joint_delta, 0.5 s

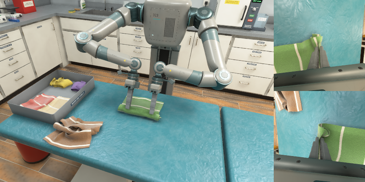R joints 73 28 -105 118 39 -81 9, 572 -88 45, 45 -1 -89, -89 0 -45, 6. L joints 52 25 -78 116 30 -96 -10, 571 60 46, 45 0 -89, 89 0 45, 6. Torso joints 697. Base. Camera 1355 207 724, -79 -24 -56, -31 95 3

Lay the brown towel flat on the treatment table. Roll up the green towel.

R417481409576169362626497 L431512385577178487586498 B500500500
